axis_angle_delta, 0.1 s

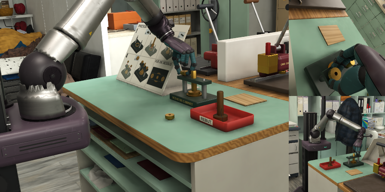R 602 234 106, 0 1 -100, 61 -79 -1, 21, tips 14 27 124, 23 63 125, 5 64 125, -10 42 56, -22 42 51. Camera -53 -908 382, 38 89 -27, 91 -41 -7

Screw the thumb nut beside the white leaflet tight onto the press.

position: -0.1 0.0 0.0; rotation: -0.07 0.04 -1.00 9.1; gripper: 0.6; thumb: 0.4 2.6 -0.9; index: -0.1 -1.3 -0.4; middle: 0.0 -1.1 -0.5; ring: 0.0 0.0 0.0; little: 0.1 -0.1 0.1
